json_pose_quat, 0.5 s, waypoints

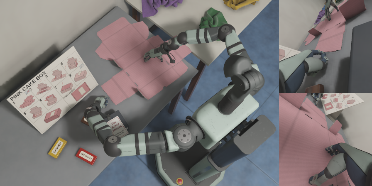R 567 -58 12, 3 2 -100, 61 79 3, 81, tips 13 -11 102, 18 89 104, 3 90 105, -11 90 102. L 513 350 3, -6 -13 -99, -70 71 -5, 0, tips 28 -65 79, 24 -92 102, 4 -34 54, -9 -31 49. Base. Camera -32 560 1585, 28 -25 -93, -62 -79 2
{"right": {"position": [0.567, -0.058, 0.012], "rotation": [0.008, 0.321, 0.947, 0.015], "gripper": 0.081, "thumb": [0.013, -0.011, 0.102], "index": [0.018, 0.089, 0.104], "middle": [0.003, 0.090, 0.105], "ring": [-0.011, 0.090, 0.102]}, "left": {"position": [0.513, 0.350, 0.003], "rotation": [0.053, 0.379, -0.923, 0.049], "gripper": 0.000, "thumb": [0.028, -0.065, 0.079], "index": [0.024, -0.092, 0.102], "middle": [0.004, -0.034, 0.054], "ring": [-0.009, -0.031, 0.049]}, "base": [0.000, 0.000, 0.000]}

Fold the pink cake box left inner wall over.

{"right": {"position": [0.563, -0.061, -0.004], "rotation": [0.002, 0.322, 0.947, 0.011], "gripper": 0.073, "thumb": [0.016, -0.006, 0.103], "middle": [0.003, 0.080, 0.107]}, "left": {"position": [0.515, 0.341, 0.002], "rotation": [0.054, 0.379, -0.923, 0.048], "ring": [-0.008, -0.031, 0.049]}}
